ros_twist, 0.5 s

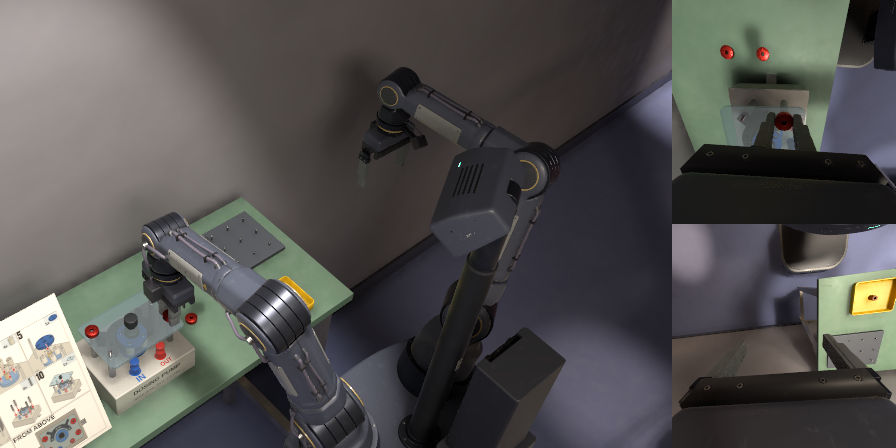R 396 -243 256, 0 0 -100, 0 100 0, 110. L 417 303 143, 0 -1 -100, -100 3 0, 25. Base. Camera -464 889 1479, 46 -54 -71, -67 -73 12

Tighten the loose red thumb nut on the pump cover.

right_twist: {linear: {x: 0.000, y: -0.001, z: 0.000}, angular: {x: 0.00, y: 0.00, z: 0.00}}
right_gripper: {position: 0.110}
left_twist: {linear: {x: 0.000, y: 0.002, z: 0.000}, angular: {x: -0.01, y: -0.02, z: -2.20}}
left_gripper: {position: 0.000}
cmd_vel: {linear: {x: 0.000, y: 0.000}, angular: {z: 0.000}}
